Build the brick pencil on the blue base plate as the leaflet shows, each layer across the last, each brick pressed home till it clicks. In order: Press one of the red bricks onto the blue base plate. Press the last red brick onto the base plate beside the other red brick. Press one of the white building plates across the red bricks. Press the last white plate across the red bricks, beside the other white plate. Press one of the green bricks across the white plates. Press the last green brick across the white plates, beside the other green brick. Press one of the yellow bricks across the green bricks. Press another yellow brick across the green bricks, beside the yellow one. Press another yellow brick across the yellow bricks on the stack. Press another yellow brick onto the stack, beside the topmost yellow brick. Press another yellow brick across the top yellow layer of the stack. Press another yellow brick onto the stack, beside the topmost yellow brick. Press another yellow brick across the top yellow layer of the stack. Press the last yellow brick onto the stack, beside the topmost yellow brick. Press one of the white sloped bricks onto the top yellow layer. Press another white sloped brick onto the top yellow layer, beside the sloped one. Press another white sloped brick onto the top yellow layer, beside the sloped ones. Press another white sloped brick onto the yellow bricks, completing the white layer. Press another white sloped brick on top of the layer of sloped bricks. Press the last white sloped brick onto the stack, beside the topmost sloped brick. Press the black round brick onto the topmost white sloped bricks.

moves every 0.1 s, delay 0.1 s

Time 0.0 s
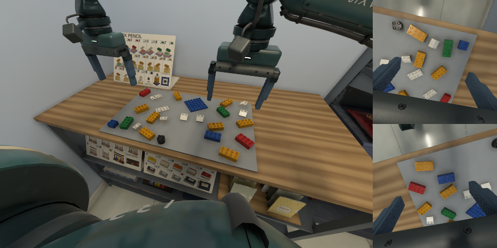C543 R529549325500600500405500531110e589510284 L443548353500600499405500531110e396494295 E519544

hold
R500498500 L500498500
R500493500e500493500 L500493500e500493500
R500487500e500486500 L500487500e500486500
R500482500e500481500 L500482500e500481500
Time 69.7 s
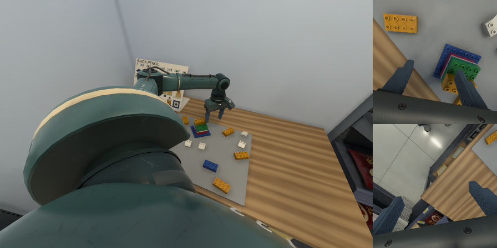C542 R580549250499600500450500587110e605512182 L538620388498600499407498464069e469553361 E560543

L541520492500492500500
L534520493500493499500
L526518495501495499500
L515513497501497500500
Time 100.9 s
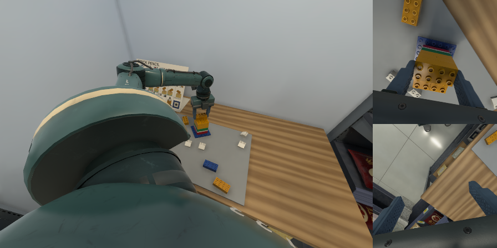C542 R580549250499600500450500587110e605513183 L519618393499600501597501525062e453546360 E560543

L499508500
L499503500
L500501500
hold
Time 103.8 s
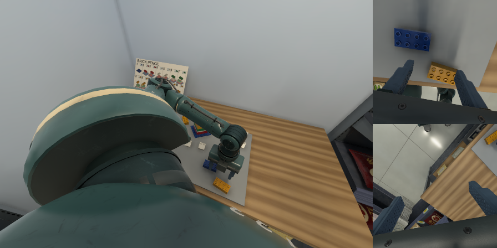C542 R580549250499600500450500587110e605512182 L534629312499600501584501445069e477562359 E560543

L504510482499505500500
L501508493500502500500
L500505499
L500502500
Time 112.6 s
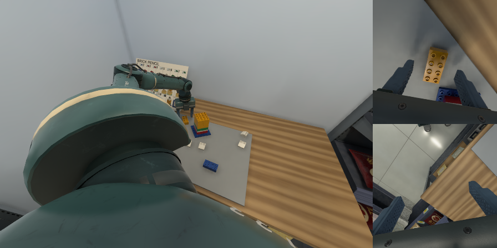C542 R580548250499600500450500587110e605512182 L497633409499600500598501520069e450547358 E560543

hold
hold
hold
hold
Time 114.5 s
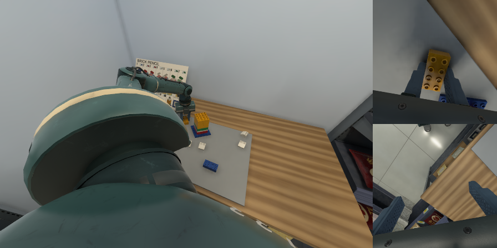C542 R580548250499600500450500587110e605512182 L497639408499600500598501519031e452550358 E560543

hold
hold
L500494500
L500484500
L502473498
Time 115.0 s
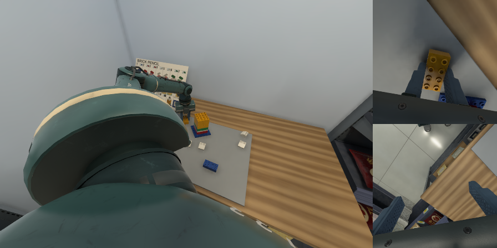C543 R580549250499600500450500587110e605512182 L497637408499600500598501519030e451549358 E560543

L504464495
L506458493500499500500
L507457491
L511459487499499500500
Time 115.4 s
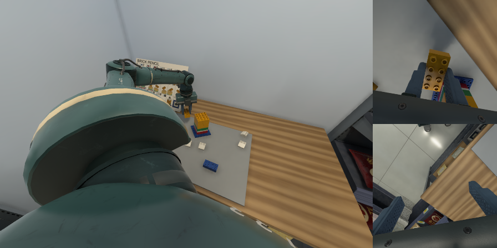C542 R580549250499600500450500587110e605512182 L499621406500600501598500520030e446544357 E560543

L516465481499499500500
L522475475499498500500
L527488470500497501500
L528497469500498500500
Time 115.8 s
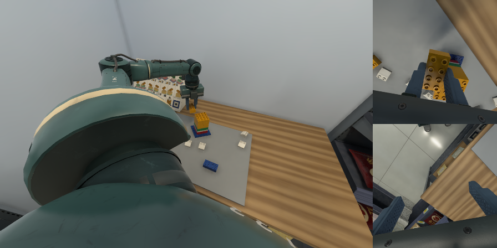C542 R580548250499600500450500587110e605512182 L507607397499600501597500522030e444541356 E560543

L522502475499498500500
L514505484
L507507493
L502506498
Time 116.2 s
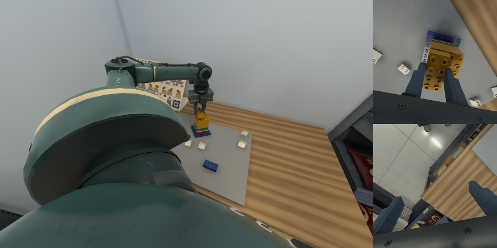C542 R580548250499600500450500587110e605512182 L515608387499600500597501525030e447543358 E560543

L500503500
hold
hold
L500503500
L500505500
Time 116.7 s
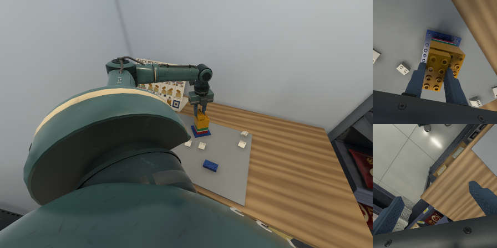C542 R580548250499600500450500587110e605512182 L516609387499600500597501525030e447543358 E560543

L500505500e500497501
L500504500
L500506500
L500510500
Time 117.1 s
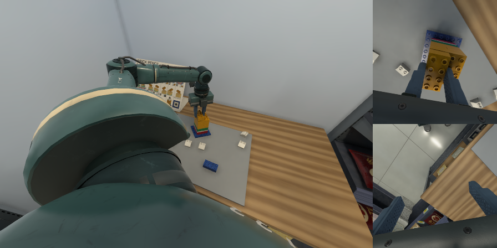C542 R580549250499600500450500587110e605512182 L516611387499600500597501525030e448543358 E560543

L500514500500500500500
L500517500
L500515500
hold
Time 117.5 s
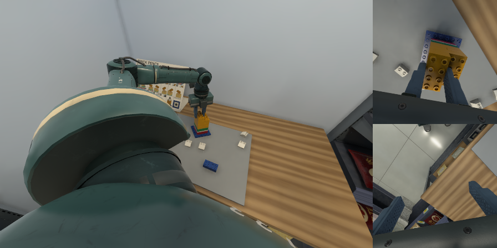C542 R580549250499600500450500587110e605512183 L516612388500600501597500525030e448543359 E560543

L500509500
L500503500
L500502500
hold
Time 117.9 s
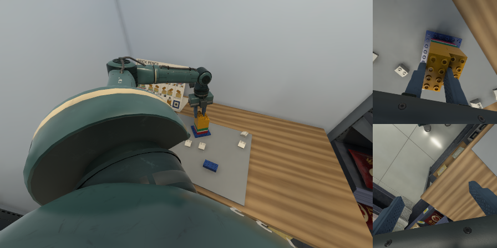C542 R580549250499600500450500587110e605512182 L516612387500600501597500525030e448543358 E560543

hold
hold
L500502500499500500540
hold
hold
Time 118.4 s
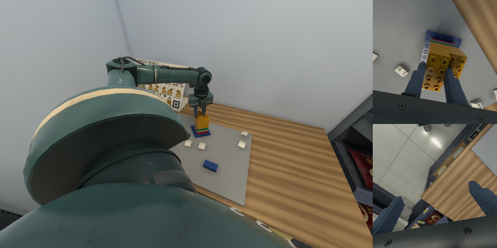C542 R580549250499600500450500587110e605512182 L516613387500600500597500525040e448543358 E560543

hold
hold
hold
L500498500
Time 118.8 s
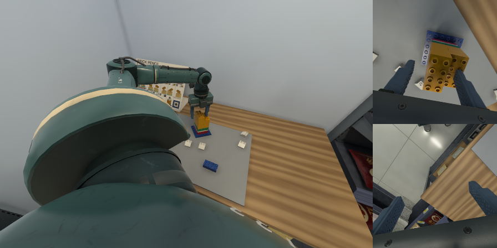C542 R580549250499600500450500587110e605512182 L516613387500600500597500525070e448543358 E560543

L499488500
L497478499500499500500
L483481492500493500500
L467490485500486500500
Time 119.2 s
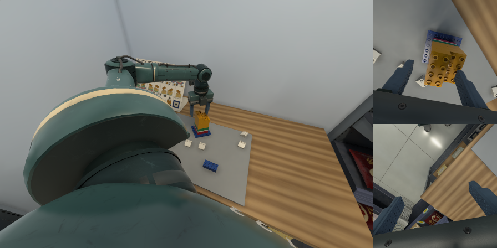C543 R580549250499600500450500587110e605512182 L515608387500600500597500525070e446542357 E560543

L458498482500481500500
L454505480500479500500
L457515482500481500500e468484477
L460525483500482500500e476488480
